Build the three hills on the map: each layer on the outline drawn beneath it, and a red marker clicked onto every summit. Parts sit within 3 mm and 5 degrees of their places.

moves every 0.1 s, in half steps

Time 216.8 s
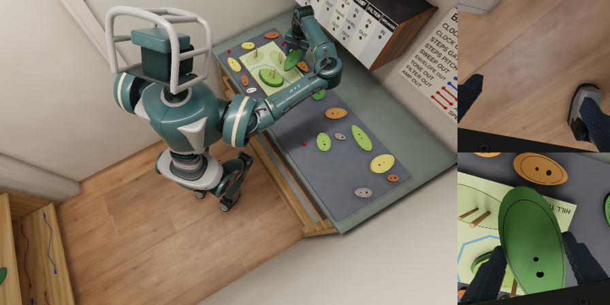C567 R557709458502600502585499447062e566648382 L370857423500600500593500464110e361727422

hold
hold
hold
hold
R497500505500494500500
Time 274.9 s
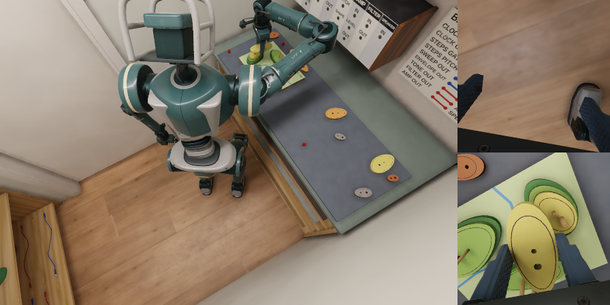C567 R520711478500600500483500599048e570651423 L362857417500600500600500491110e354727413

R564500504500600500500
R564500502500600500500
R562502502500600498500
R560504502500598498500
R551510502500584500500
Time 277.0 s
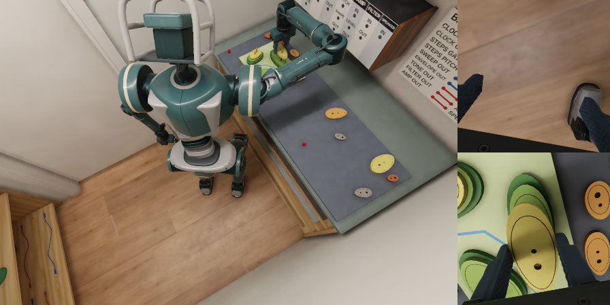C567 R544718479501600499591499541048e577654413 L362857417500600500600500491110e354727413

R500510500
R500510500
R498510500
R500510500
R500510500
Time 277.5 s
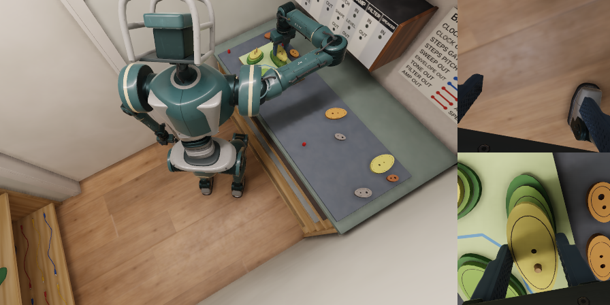C567 R544721479500600500591500541048e577655412 L362857417500600500600500491110e354727413

R500510500
R500510500
R500510500
R500510502
R500510500
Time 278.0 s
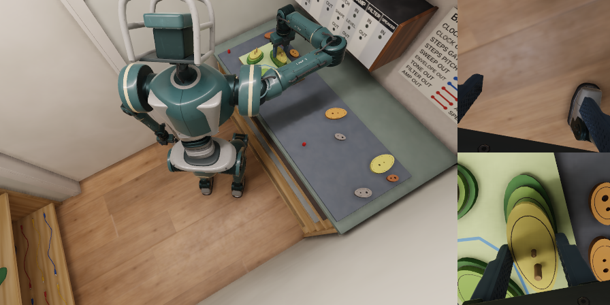C567 R544723479500600500591500541048e577656413 L362857417500600500600500491110e354727413

R500510500
R500510500
R500510500
R500512500
R500512502
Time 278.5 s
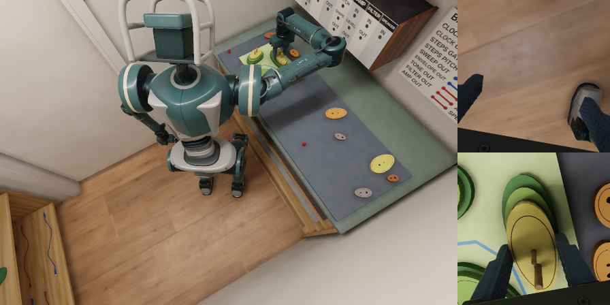C567 R544726479500600500591500541048e577657413 L362857417500600500600500491110e354727413

R500510502
R500508500
R500510500
hold
hold
hold
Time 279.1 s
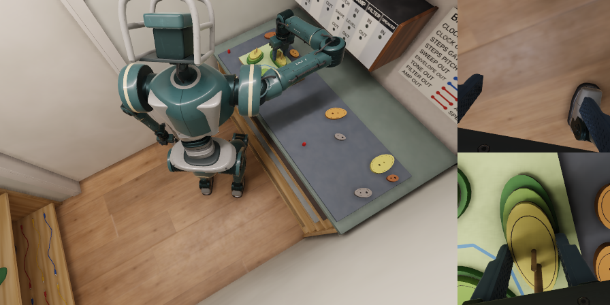C567 R544728479501600500591500541048e577658413 L362857417500600500600500491110e354727413

R500502500500500500510
R500502500500500500509
hold
hold
R500498500
R500494500
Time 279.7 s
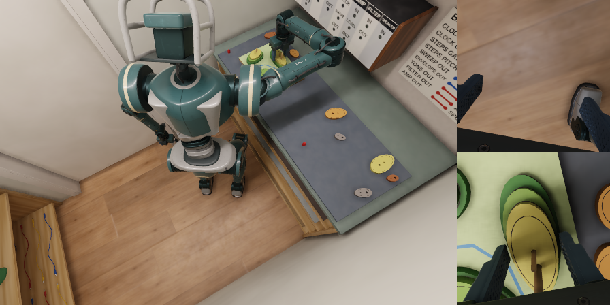C567 R544728479501600500591500541057e577658413 L362857417500600500600500491110e354727413

R500482500
R500466500
R502448500
R506436499
R518436496500498500500
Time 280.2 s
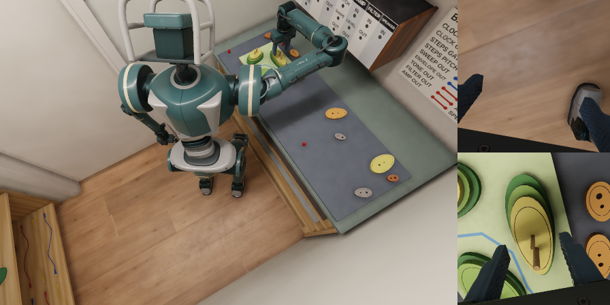C567 R544718479501600500591500541057e577655412 L362857417500600500600500491110e354727413

R539444490
R562468484498496500494
R579498478498494500500e516504458
R587526477500494500500
R585548477500494500500
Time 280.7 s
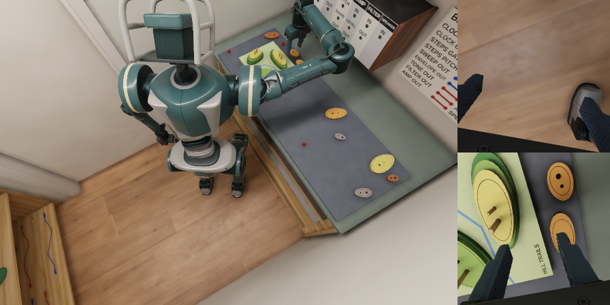C567 R561712474500600500590500544051e581656402 L362857417500600500600500491110e354727413

R571560480
R550556486500498498500
R527540493
R512524498
R502510500
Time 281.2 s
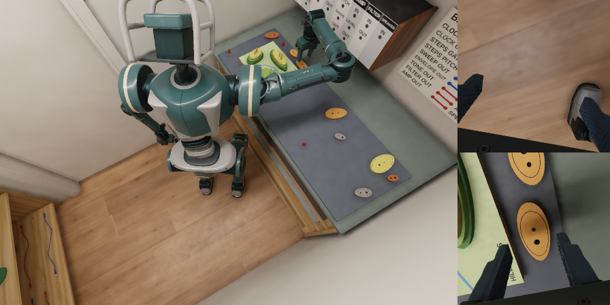C567 R573725471501600499589500546051e583660397 L362857417500600500600500491110e354727413

R500502500
hold
hold
R500504502
R502512502
R502526500500498500500
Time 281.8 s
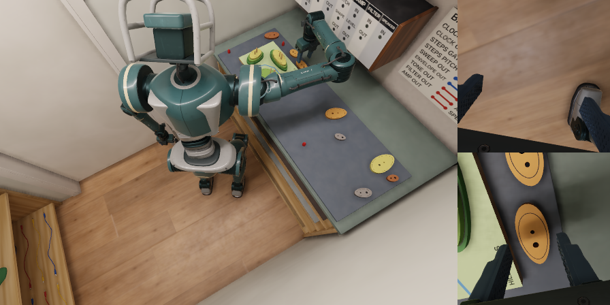C567 R574727471501600499588500547051e582660397 L362857417500600500600500491110e354727413

R500540500
R500546500
R500544500
R500530500
R500516500
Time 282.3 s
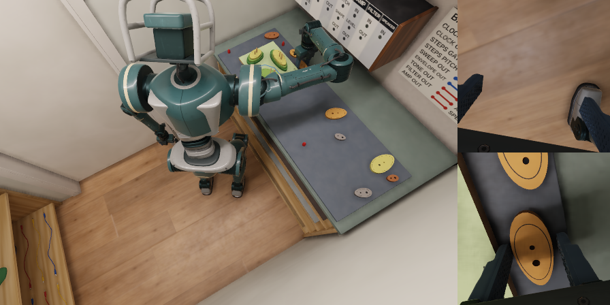C567 R574737471501600499588500547051e582662399 L362857417500600500600500491110e354727413

R500506502
R500502500
hold
R500500500500500500479
R500500500
hold
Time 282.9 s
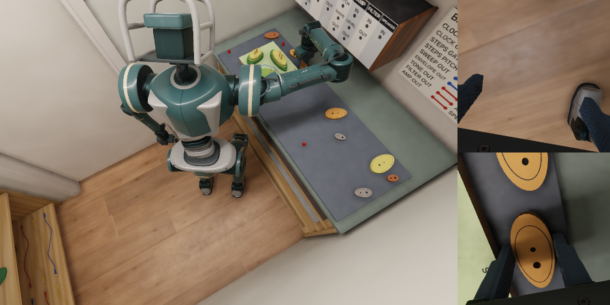C567 R574737471501600499588500547042e582663399 L362857417500600500600500491110e354727413

hold
hold
hold
R500496500
R500492500
R500478500
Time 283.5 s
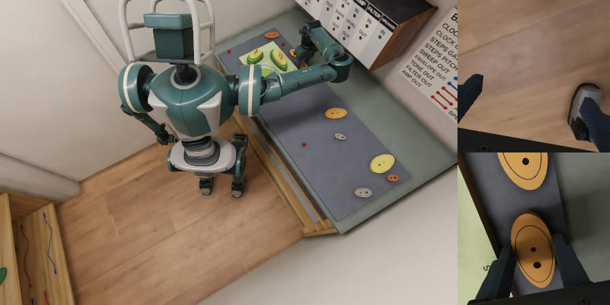C567 R574736471501600499588500547041e582662399 L362857417500600500600500491110e354727413

R500462500
R498446500
R494436501e500482492
R481432506500502500500e498480502
R463432509e496480511
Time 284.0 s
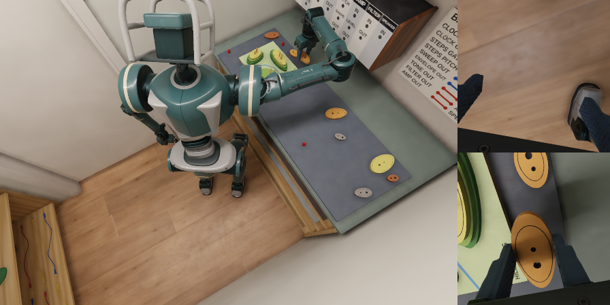C567 R571720472501600500589499546041e582659397 L362857417500600500600500491110e354727413

R442440514500504500500e492480522
R426452519
R416476521500504500500
R416498521500506500500
R430514516
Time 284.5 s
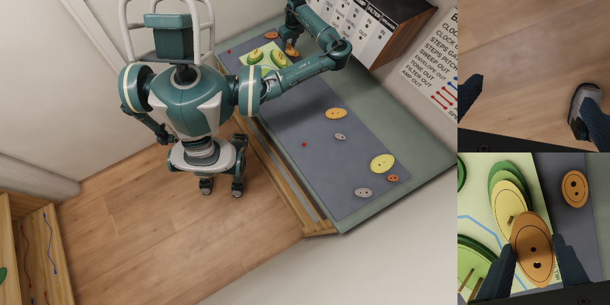C567 R550713477501600500590499543041e579655406 L362857417500600500600500491110e354727413

R445518513500504502500
R467514509
R485506505
R494502501
hold
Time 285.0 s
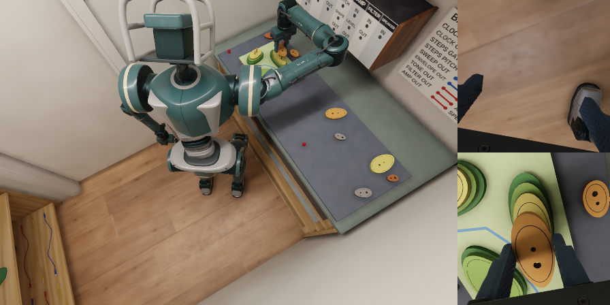C567 R544715478501600500591499541041e577654411 L362857417500600500600500491110e354727413

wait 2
R502502500
R502504500498500500500
R500506500
R500506500
R500506500
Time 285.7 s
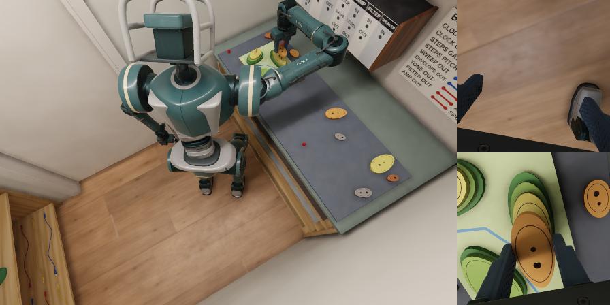C567 R544716478500600499591500541041e577655412 L362857417500600500600500491110e354727413

R500506500
R500508500
R500510500
R500510500
R500510500
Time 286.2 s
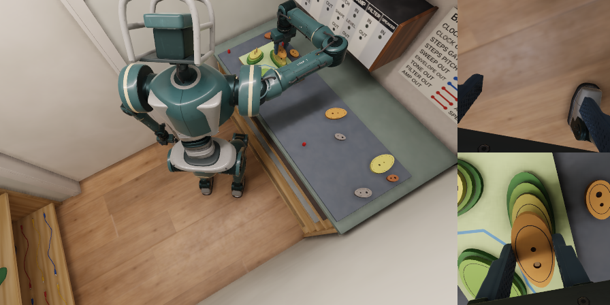C567 R544718478500600499591500541041e577655412 L362857417500600500600500491110e354727413

R500510500
R500510500
R500510500
R500510500
R500510500
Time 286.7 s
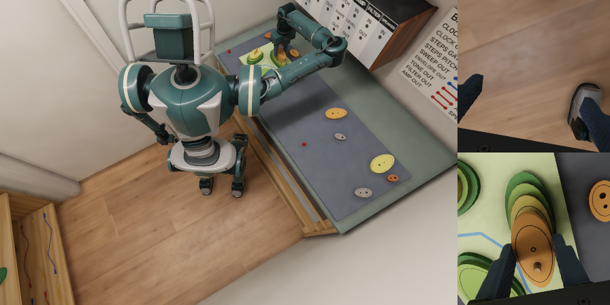C567 R544721478500600499591500541041e577656412 L362857417500600500600500491110e354727413

R500510500e498494502
R500510500
R500508502
R500510500
R500510500
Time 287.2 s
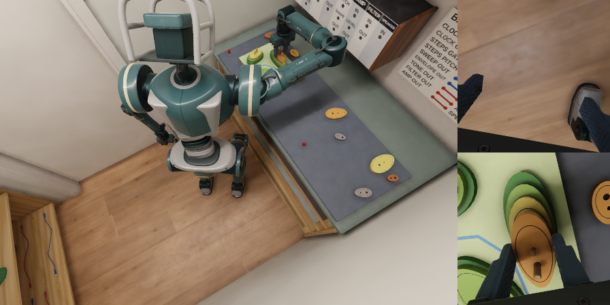C567 R544724478500600499591500541041e577656412 L362857417500600500600500491110e354727413

R500512500
R500510500
R500508500
hold
hold
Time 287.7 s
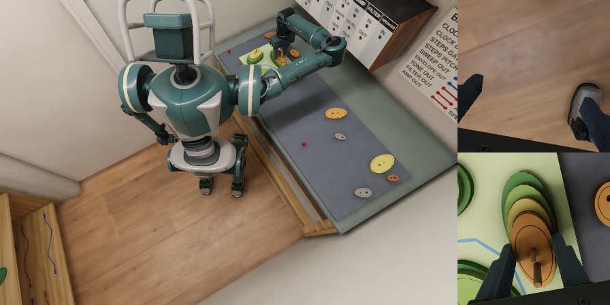C567 R544726478500600499591500541041e577657413 L362857417500600500600500491110e354727413

R500502500500500500510
R500502500500500500509
hold
hold
hold
R500496502
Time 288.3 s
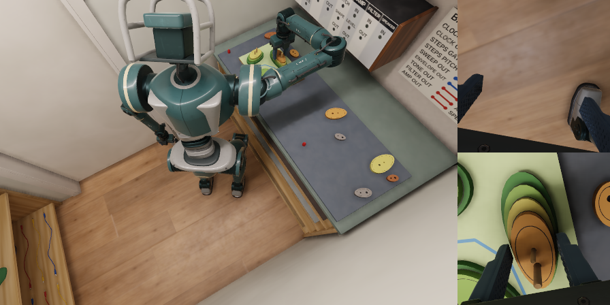C567 R544726478500600499591500541050e577657413 L362857417500600500600500491110e354727413

R500490502
R500476500
R502462500
R509450504500498500500
R517442513500496500500
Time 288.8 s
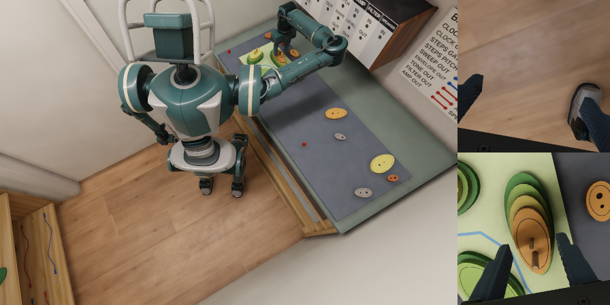C567 R545718479500600500591500542050e577655412 L362857417500600500600500491110e354727413

R535452524500492500500
R552470536500488500500
R564502544500486500500
R566528546500486498500
R558546537500488498500
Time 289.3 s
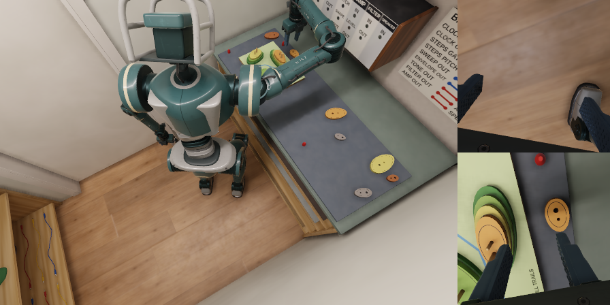C567 R559714489501600499586500551050e575654416 L362857417500600500600500491110e354727413

R545552530502490500500
R526546517502494500500
R514536507
R505524503500498498500
R500512502
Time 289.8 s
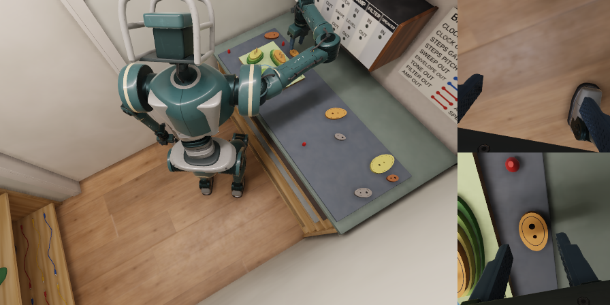C567 R566725493501600499583500556050e573658419 L362857417500600500600500491110e354727413

hold
hold
R500506498
R500512498e500494498
R500526500e498504502
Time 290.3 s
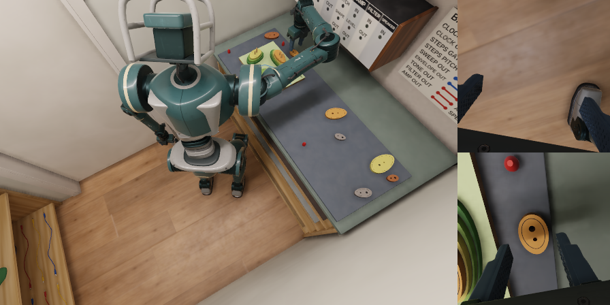C567 R566727493501600499583499556050e573658419 L362857417500600500600500491110e354727413

R500538502e498514502
R500546500e498516502
R500542500e497510505
R500530500e498512502
R500516500e500504498
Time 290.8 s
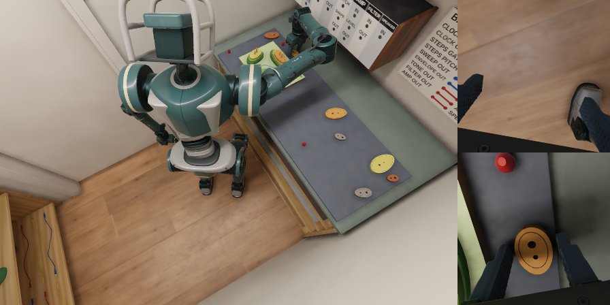C567 R565737493501600499583500556050e573662421 L362857417500600500600500491110e354727413

hold
R500502500
hold
R500500500500502502477
hold
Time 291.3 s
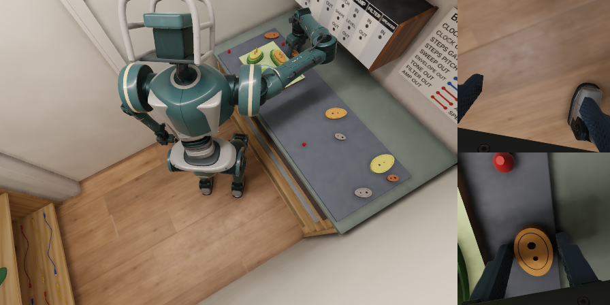C567 R566738493500600499583500556046e573662421 L362857417500600500600500491110e354727413

R500500500502500500500
hold
hold
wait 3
R500498500
R500492500
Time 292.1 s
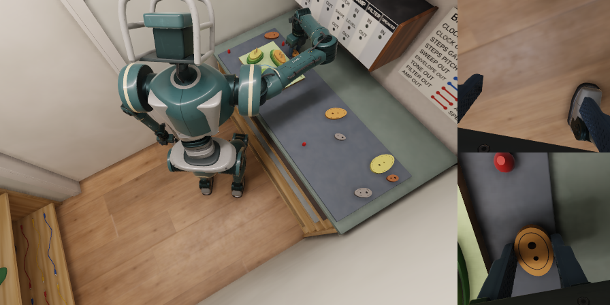C567 R565737493501600500583499556039e573662421 L362857417500600500600500491110e354727413

R500476500
R498460500500502500500
R490444500498508500500
R475434497498516500500
R450430496500532500500
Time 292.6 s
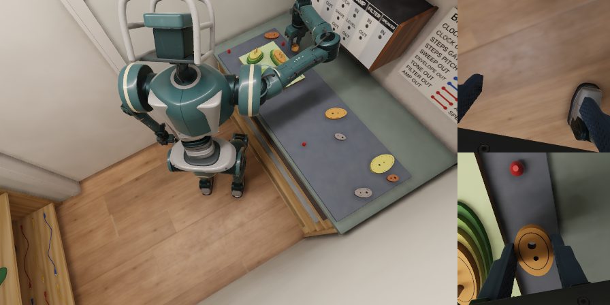C567 R562723492501600500588499547039e573658419 L362857417500600500600500491110e354727413

R429430492500548500500
R414440489500560500500
R406454488500566500500
R400478489500570500500e480474522
R400500489498570500500
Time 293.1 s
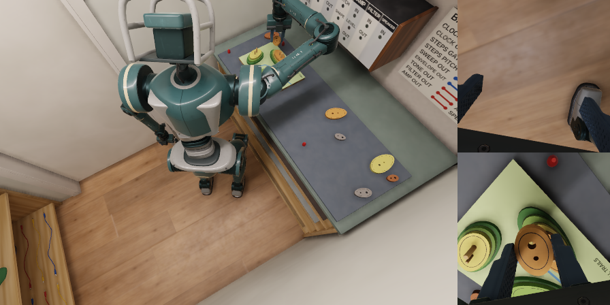C567 R537712490502600500599498490039e571650422 L362857417500600500600500491110e354727413

R402516489498570500500
R406524488500568502500
R418524490500558502500
R437520492500544500500
R462514495500528500500
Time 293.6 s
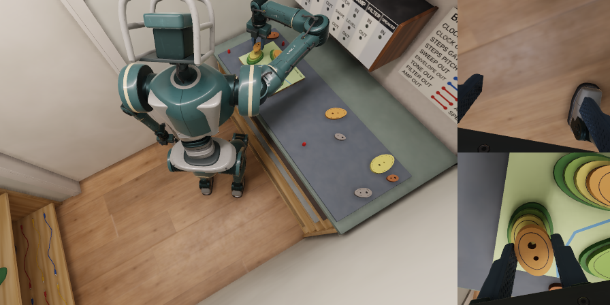C567 R515717487502600500581498442039e563649431 L362857417500600500600500491110e354727413

R481508498500514500500
hold
hold
hold
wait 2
R500500500500502502500
